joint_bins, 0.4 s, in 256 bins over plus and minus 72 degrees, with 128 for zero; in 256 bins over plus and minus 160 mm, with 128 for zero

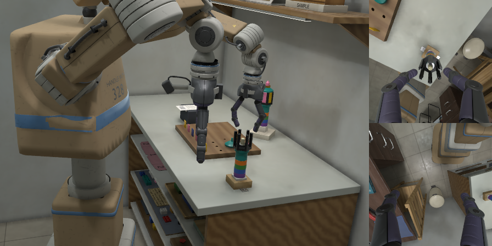R joints 135 40 -106 124 -83 35 81, 313 -266 354, 0 0 -100, 0 100 0, 126, tips 0 -74 146, 0 74 147. L joints 110 12 -127 63 -68 32 -76, 495 232 222, -2 -2 -100, 79 -61 0, 54, tips 0 35 146, 0 -36 147. Torso joints 537. Base. Camera 269 -1119 701, 1 94 -34, 100 1 5

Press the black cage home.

128 128 128 128 128 128 128 255 128 128 128 128 128 128 126 129 135 131 123 121 151 84 128 125 128 128 131 128 128 128 128 128
